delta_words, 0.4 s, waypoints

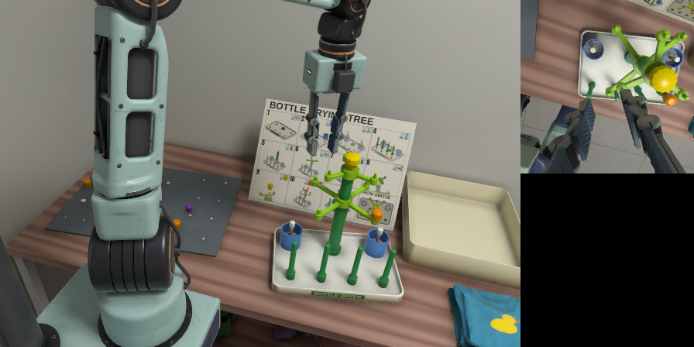R 148 404 703, 2 100 -1, 95 -1 31, 35. Base. Camera 747, 3 57 82, 100 -5 0

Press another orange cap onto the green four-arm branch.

R left 114 down 87 away 34 ccw 16 tipleft 1 B500500500
